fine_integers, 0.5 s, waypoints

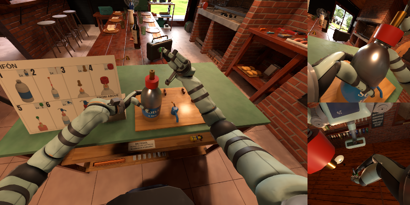R 499 -88 338, 7 81 58, -89 -21 40, 4, tips 14 27 104, 14 49 105, 5 38 53. L 505 -47 120, -19 -93 -31, -98 20 0, 81, tips 12 11 103, 17 -89 104, 4 -88 105. Base. Camera 206 -13 464, 64 -12 -76, -14 -99 4
49901,-8807,33794,-5215,9823,18245,407,1370,2669,10436,1352,4881,10529,542,3790,5266,50467,-4720,12014,12605,-15439,9256,8060,1196,1140,10289,1730,-8905,10399,351,-8829,10540,0,0,0

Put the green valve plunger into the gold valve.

50392,-5819,31563,-8529,7973,16258,0,1501,3765,10129,1506,3844,10168,538,3737,5326,50452,-4698,12016,12594,-15434,9219,7211,1340,-10,10609,1698,-7984,10653,287,-8376,10629,0,1,1
